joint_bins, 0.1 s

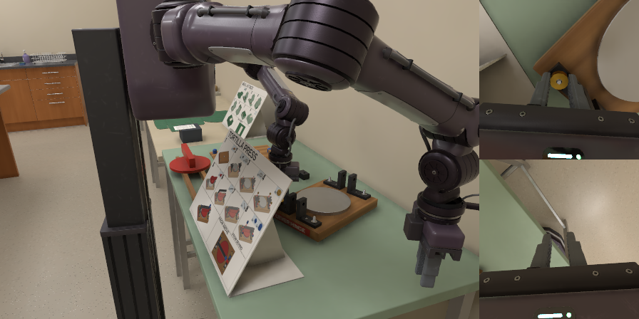R joints 93 65 -119 87 -64 3 -48, 463 -422 968, -1 0 -100, -34 -94 0, 22. L joints 66 25 -106 103 -68 -27 57, 331 60 881, 0 0 -100, 95 -32 0, 25. Torso joints 879. Base. Camera 64 -868 1396, 14 92 -37, 99 -16 -2

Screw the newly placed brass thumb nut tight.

128 128 128 128 128 128 128 51 133 126 122 129 132 131 90 1 128 128 128 128
